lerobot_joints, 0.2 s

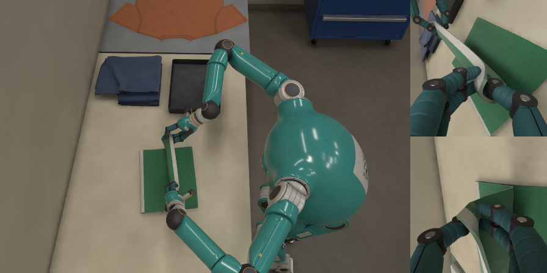R joints 127 60 -83 125 -127 75 87, 567 -41 120, 71 17 -68, -66 -17 -73, 0, tips 0 -10 147, 12 6 148, -12 5 147. L joints 61 95 -25 113 135 -51 -23, 498 195 126, 21 -79 -58, -58 38 -73, 0, tips 0 8 146, 12 -5 147, -12 -5 148. Torso joints 339. Base. Camera 265 1017 1651, 8 -58 -81, -99 -14 0
{"right_j1.pos": 126.5, "right_j2.pos": 60.2, "right_j3.pos": -83.4, "right_j4.pos": 124.6, "right_j5.pos": -127.0, "right_j6.pos": 75.0, "right_j7.pos": 87.3, "right_grip.pos": 0, "right_thumb_x.pos": 0.0, "right_thumb_y.pos": -10.1, "right_thumb_z.pos": 146.7, "right_index_x.pos": 11.5, "right_index_y.pos": 5.9, "right_index_z.pos": 148.0, "right_middle_x.pos": -11.5, "right_middle_y.pos": 5.3, "right_middle_z.pos": 146.6, "left_j1.pos": 61.2, "left_j2.pos": 94.9, "left_j3.pos": -25.0, "left_j4.pos": 113.3, "left_j5.pos": 134.6, "left_j6.pos": -50.5, "left_j7.pos": -23.4, "left_grip.pos": 0, "left_thumb_x.pos": 0.0, "left_thumb_y.pos": 7.7, "left_thumb_z.pos": 146.3, "left_index_x.pos": 11.5, "left_index_y.pos": -4.8, "left_index_z.pos": 146.7, "left_middle_x.pos": -11.5, "left_middle_y.pos": -5.1, "left_middle_z.pos": 148.1, "t1.pos": 339.3, "forward.pos": 0.0, "left.pos": 0.0, "turn_left.pos": 0.0}

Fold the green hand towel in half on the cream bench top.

{"right_j1.pos": 127.8, "right_j2.pos": 59.9, "right_j3.pos": -82.2, "right_j4.pos": 120.7, "right_j5.pos": -124.3, "right_j6.pos": 74.1, "right_j7.pos": 83.8, "right_grip.pos": 0, "right_thumb_x.pos": 0.0, "right_thumb_y.pos": 7.0, "right_thumb_z.pos": 138.5, "right_index_x.pos": 11.5, "right_index_y.pos": -8.6, "right_index_z.pos": 141.3, "right_middle_x.pos": -11.5, "right_middle_y.pos": -5.2, "right_middle_z.pos": 141.8, "left_j1.pos": 65.2, "left_j2.pos": 93.6, "left_j3.pos": -26.0, "left_j4.pos": 109.8, "left_j5.pos": 134.9, "left_j6.pos": -52.9, "left_j7.pos": -16.5, "left_grip.pos": 0, "left_thumb_x.pos": 0.0, "left_thumb_y.pos": -8.2, "left_thumb_z.pos": 139.4, "left_index_x.pos": 11.5, "left_index_y.pos": 5.6, "left_index_z.pos": 142.4, "left_middle_x.pos": -11.5, "left_middle_y.pos": 7.8, "left_middle_z.pos": 142.0, "t1.pos": 339.3, "forward.pos": -0.2, "left.pos": 0.0, "turn_left.pos": 0.0}
